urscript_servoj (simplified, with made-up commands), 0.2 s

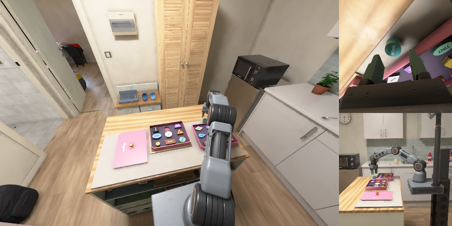R joints 30 54 59 0 67 10, 577 -297 976, -1 0 -100, -64 -77 1, 53. Torso joints 546. Base. Camera 22 146 1581, 73 -18 -66, -24 -97 0
servoj([0.5195, 0.9435, 1.0357, -0.0044, 1.1678, 0.1767])
rq_move(112)
set_torso([0.546])
set_base([0.000, 0.000, 0.0000])

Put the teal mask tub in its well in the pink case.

servoj([0.5094, 0.9547, 1.0181, -0.0048, 1.1738, 0.1171])
set_base([0.000, 0.000, -0.0004])
